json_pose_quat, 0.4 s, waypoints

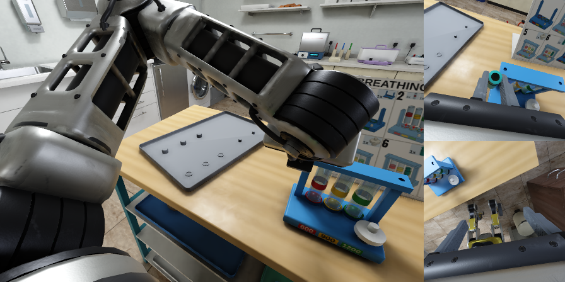R 360 -181 337, 0 0 -100, 1 -100 0, 110. L 429 151 180, 73 23 -64, 29 -96 -1, 22. Base. Head 46 32. Camera 103 64 379, 60 61 -53, 71 -70 0
{"right": {"position": [0.360, -0.181, 0.337], "rotation": [0.001, 1.000, 0.003, 0.000], "gripper": 0.110}, "left": {"position": [0.429, 0.151, 0.180], "rotation": [0.067, -0.896, -0.132, -0.419], "gripper": 0.022}, "base": [0.000, 0.000, 0.000], "head": [0.795, 0.553]}

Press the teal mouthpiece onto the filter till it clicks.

{"right": {"position": [0.360, -0.181, 0.336]}, "left": {"position": [0.420, 0.042, 0.157], "rotation": [0.060, -0.898, -0.120, -0.419], "gripper": 0.012}}
